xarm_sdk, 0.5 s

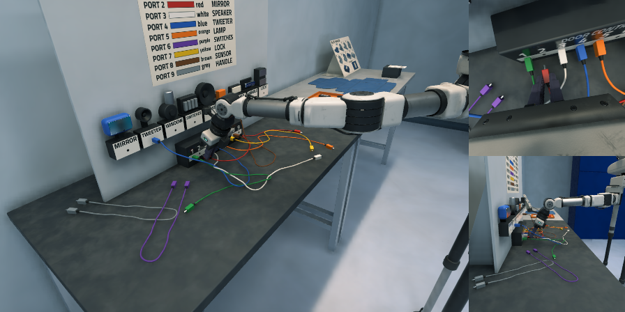R 912 357 49, 47 0 -88, 1 -100 1, 12. Base. Camera 285 956 497, 57 -67 -47, -77 -63 -4
arm.set_servo_cartesian([912.0, 357.1, 49.2, 179.7, -27.9, 0.8])
arm.set_gripper_position(91)
base.move(0.0, 0.0, 0.0)

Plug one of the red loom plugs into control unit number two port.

arm.set_servo_cartesian([930.0, 352.8, 47.7, 179.7, -27.9, 0.7])
arm.set_gripper_position(0)
base.move(-0.1, 0.0, 0.0)
